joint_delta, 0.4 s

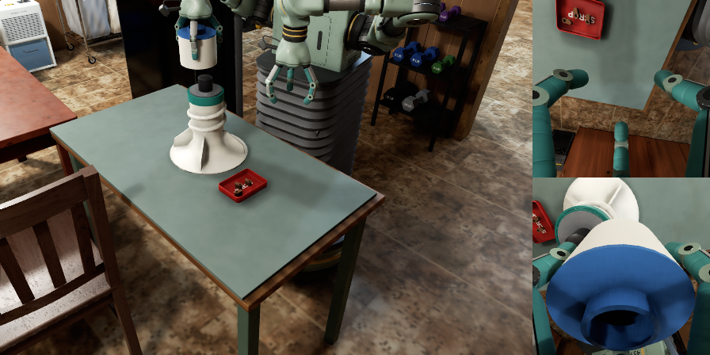R joints 123 35 -96 99 -103 123 -11, 450 -168 1087, 0 0 -100, -84 -55 0, 100, tips 0 -59 147, 50 28 147, -50 28 147. L joints 128 33 -111 102 -91 103 -117, 460 158 1041, 0 0 -100, -84 -55 0, 80, tips 0 48 147, 42 -24 147, -42 -24 146. Torso joints 273. Base. Camera 1360 673 1550, -67 -43 -61, -56 83 3

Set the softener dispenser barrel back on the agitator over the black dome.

R440420506444480448546485t500541492i450468481m551468480 L501500501502500500502501t500500500i500500500m500500500 B500500500
